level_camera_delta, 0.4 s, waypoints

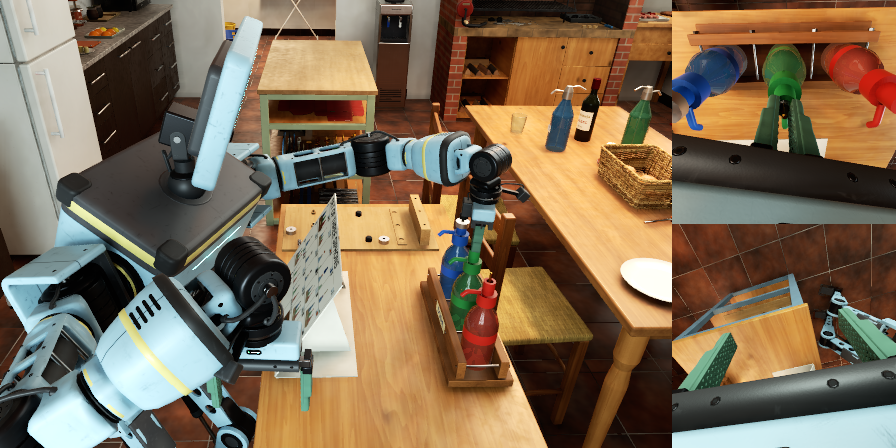R -92 582 521, 0 100 -1, -100 0 3, 110. L 340 675 1069, 0 100 0, -21 0 -98, 11. Base. Camera 941, 1 50 86, 100 -2 0

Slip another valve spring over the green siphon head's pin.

R501501501500500500500 L504502504501500499489 B500500500
